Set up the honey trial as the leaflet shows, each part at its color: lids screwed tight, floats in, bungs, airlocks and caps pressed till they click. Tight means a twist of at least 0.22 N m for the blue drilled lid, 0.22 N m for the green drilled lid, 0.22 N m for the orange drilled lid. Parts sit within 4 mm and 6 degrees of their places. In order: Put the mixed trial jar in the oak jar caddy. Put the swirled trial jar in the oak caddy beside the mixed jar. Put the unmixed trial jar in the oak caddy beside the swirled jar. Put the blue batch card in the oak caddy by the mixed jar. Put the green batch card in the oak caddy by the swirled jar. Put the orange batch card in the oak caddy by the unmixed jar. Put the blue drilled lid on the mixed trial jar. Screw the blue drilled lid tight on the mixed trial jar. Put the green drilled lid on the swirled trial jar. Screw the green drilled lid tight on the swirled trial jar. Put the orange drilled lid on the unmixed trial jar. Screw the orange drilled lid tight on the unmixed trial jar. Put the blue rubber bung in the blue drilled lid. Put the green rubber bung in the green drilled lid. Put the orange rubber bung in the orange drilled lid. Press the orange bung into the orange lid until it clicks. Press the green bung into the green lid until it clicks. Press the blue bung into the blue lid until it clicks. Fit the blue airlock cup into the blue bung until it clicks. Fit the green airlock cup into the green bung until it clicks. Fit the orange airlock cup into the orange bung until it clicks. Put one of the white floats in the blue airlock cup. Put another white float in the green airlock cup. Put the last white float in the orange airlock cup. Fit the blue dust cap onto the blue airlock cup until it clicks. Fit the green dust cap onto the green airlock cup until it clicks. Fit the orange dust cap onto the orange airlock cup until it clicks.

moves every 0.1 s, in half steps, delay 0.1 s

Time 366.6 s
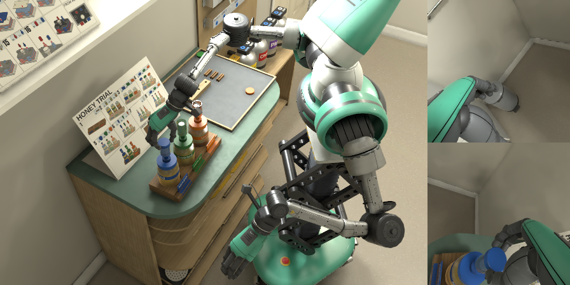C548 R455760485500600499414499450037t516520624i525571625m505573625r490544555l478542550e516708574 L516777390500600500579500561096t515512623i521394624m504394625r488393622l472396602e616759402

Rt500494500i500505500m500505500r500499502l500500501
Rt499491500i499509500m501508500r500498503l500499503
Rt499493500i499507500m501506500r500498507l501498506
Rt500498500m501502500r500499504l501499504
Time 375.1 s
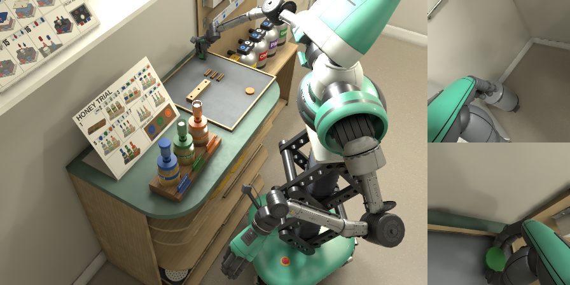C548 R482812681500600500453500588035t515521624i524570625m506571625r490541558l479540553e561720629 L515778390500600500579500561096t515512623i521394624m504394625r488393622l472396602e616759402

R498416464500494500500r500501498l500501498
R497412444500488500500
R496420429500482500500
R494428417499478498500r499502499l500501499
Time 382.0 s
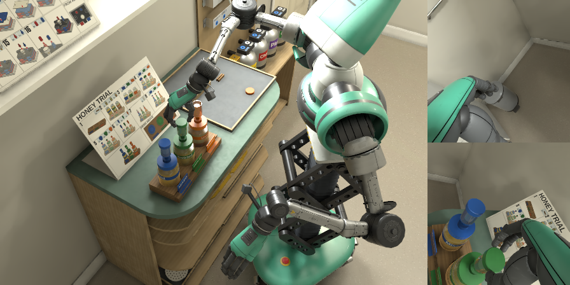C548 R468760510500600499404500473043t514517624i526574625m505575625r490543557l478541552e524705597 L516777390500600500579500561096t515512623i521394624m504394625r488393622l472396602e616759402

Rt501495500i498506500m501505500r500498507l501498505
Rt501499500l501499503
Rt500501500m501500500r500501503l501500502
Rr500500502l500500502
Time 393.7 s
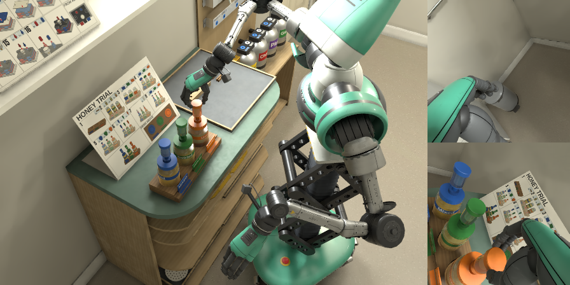C548 R481760534499600500403499475034t514521624i523569625m507571625r490542556l478542551e542700618 L515778390500600500579500561096t515512623i521394624m504394625r488393622l472396602e616759402

hold
Rt503523494i499489497m499489496
Rt500499500i500499500m500499500
Ri500501500m500501500
Rt500499500i500502500m500502500
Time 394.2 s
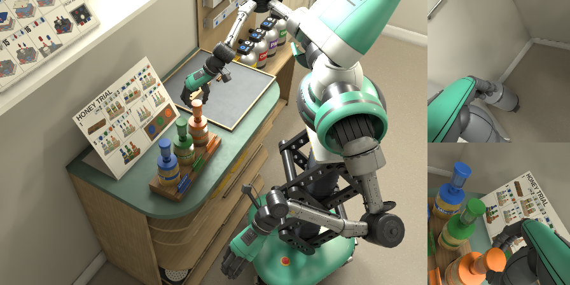C548 R481760534499600500403499475037t514518625i524570626m507571626r490542556l478542551e542700618 L516777390500600500579500561096t515512623i521394624m504394625r488393622l472396602e616759402

R501496502t500500499i500503500m500503500
Rt500499500i500503500m500503500
Rt500493500i500508500m500507500r500499502l500499501
Rt501493500m500507500r500498506l501498505
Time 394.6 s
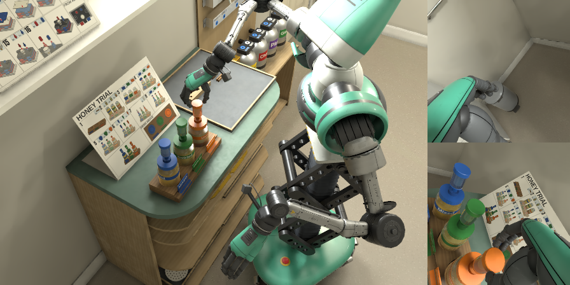C548 R481760534499600500403499475044t514516624i524575626m507576626r490542557l478541551e542699618 L516777390500600500579500561096t515512623i521394624m504394625r488393622l472396602e616759402

Rt501496500m499505500l500499504
Rt501500500i500502500l500499503
Rr500500502l500500502
R500500500r500500502
Rl501500502
Rr500500502
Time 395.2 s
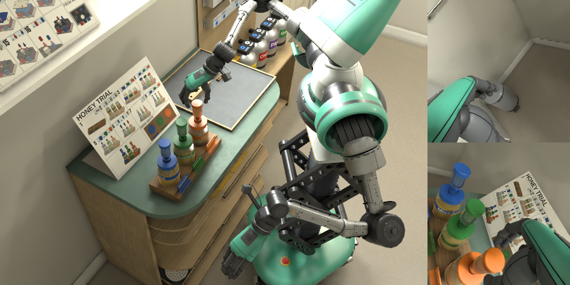C548 R481760534499600500403499475052t515513624i524580626m506581626r490540564l478540557e542699618 L516777390500600500579500561096t515512623i521394624m504394625r488393622l472396602e616759402

Rr500500502l500500502
R500488500t500495500i500506500m500505500r500500502
R500464500t500491500i500509500m500509500l500500501
R510450502i500508500
R528450508l501499501
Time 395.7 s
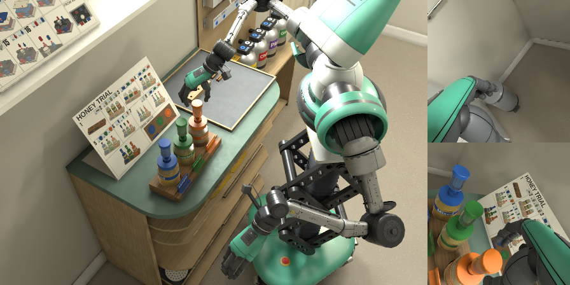C548 R481755534499600500403499475065t515507624i524587626m506587626r490540566l478540559e543698618 L516778390500600500579500561096t515512623i521394624m504394625r488393622l472396602e616759402

R549456516
R569468522
R572478522
R560488520e542498524
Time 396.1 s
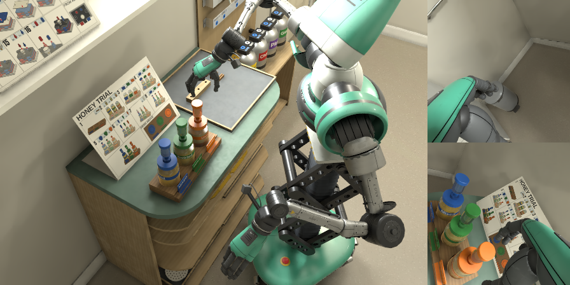C548 R493747538499600500403499475070t515504624i524589626m506589626r490540566l479539560e552698625 L516778390500600500579500561096t515512623i521394624m504394625r488393622l472396602e616759402

R540492513e530496516
R524498506e516502510
R511500504
R504500502
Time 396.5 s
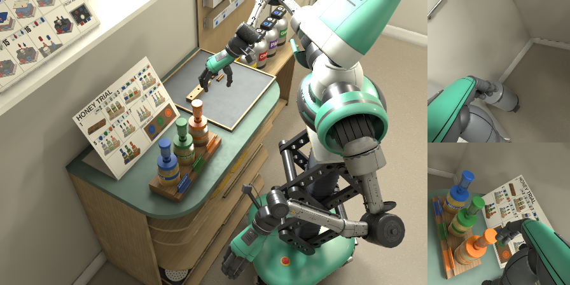C548 R501745540499600500403499475070t515504624i524589626m506589626r490540566l479539560e556698627 L516777390500600500579500561096t515512623i521394624m504394625r488393622l472396602e616759402

hold
hold
hold
hold
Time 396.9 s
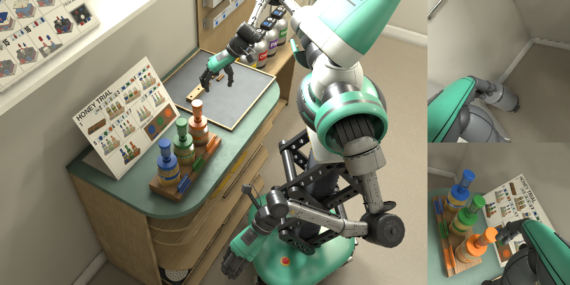C548 R501745540499600500403499475070t515504624i524589626m506589626r490540566l479539560e556698627 L516777390500600500579500561096t515512623i521394624m504394625r488393622l472396602e616759402

hold
hold
hold
hold
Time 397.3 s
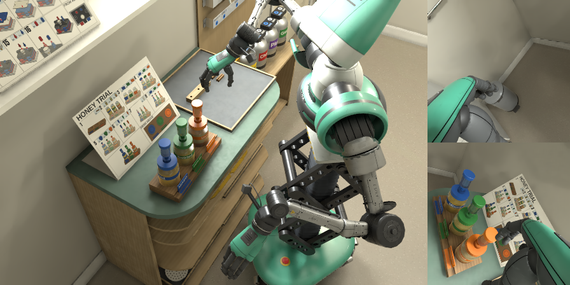C548 R501745540499600500403499475070t515504624i524589626m506589626r490540566l479539560e556698627 L516778390500600500579500561096t515512623i521394624m504394625r488393622l472396602e616759402

done
